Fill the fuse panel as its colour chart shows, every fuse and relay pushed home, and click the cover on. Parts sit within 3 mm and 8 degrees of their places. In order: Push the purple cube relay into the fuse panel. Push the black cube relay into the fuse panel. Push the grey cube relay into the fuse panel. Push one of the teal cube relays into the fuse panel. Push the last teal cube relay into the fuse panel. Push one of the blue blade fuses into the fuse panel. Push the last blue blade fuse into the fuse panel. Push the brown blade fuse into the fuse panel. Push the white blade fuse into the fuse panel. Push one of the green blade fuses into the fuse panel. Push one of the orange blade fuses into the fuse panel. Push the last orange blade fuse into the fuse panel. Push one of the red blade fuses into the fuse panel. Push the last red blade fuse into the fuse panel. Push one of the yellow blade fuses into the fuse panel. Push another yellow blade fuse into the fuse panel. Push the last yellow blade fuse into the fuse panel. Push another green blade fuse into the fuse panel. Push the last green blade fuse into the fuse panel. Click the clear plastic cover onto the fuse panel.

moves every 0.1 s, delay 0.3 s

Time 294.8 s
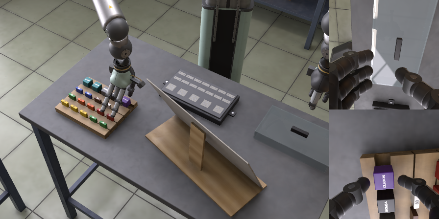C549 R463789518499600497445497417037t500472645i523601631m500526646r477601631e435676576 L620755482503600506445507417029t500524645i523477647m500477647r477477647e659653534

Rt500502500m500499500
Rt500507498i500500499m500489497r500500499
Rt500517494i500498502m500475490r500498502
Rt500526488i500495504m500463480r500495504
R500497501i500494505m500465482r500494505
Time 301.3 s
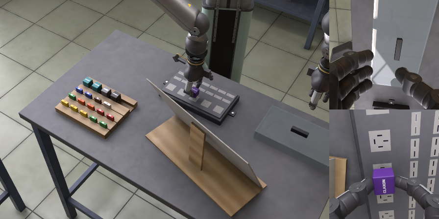C549 R526784524501600505555495583021t500480644i523586642m500518646r477586642e471668545 L620755482503600506445507417029t500524645i523477647m500477647r477477647e659653534

R500505501
R499504501499500499500
R499503501
R499504501
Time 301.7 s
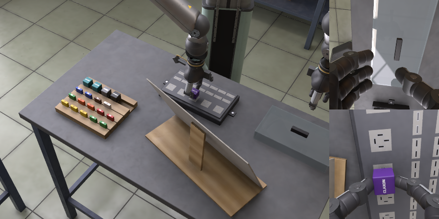C549 R526786524501600505555495583021t500480644i523586642m500518646r477586642e471669545 L620755482503600506445507417029t500524645i523477647m500477647r477477647e659653534

R499504501
hold
hold
R499504502
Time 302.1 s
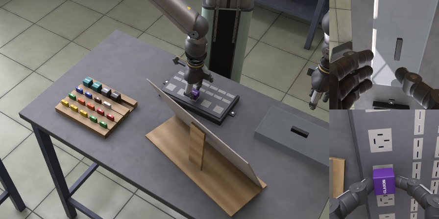C549 R527787524502600505555495583021t500480644i523586642m500519646r477586642e471670545 L620754482503600506445507417029t500524645i523477647m500477647r477477647e659653534

R499507502
R499509501
R499511502
R499512502
R499511501
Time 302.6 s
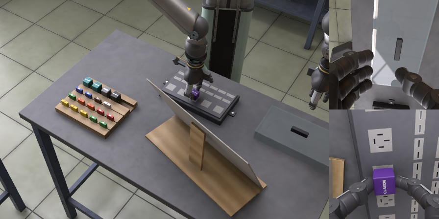C549 R527788524502600504555495583021t500480644i523586642m500519645r477586642e471671545 L620755482503600506445507417029t500524645i523477647m500477647r477477647e659653534

hold
Rt500520492m500468485
R500505502t500507498m500488497
R500501502t500499500m500499500
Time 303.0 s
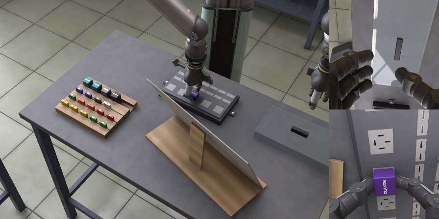C549 R526789524502600504555496583021t500481643i523586642m500519645r477586642e471672545 L620754482503600506445507417029t500524645i523477647m500477647r477477647e658653533

R500500502t500499500m500500501
R500499502t500499500
R500497502t500499500m500499500e504496497
R500495502t500497500m500501499e503495498
